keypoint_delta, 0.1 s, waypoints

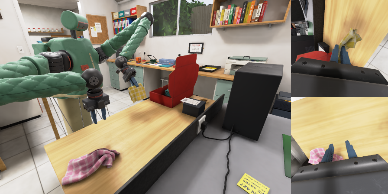R -236 354 565, -1 100 2, 69 -1 72, 38. L -71 287 871, 51 70 -49, -50 71 49, 9. Base. Camera 468, -1 39 92, 100 2 0

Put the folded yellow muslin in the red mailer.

R491500474500499497500500497 L539487524506491494501497499 B500500500
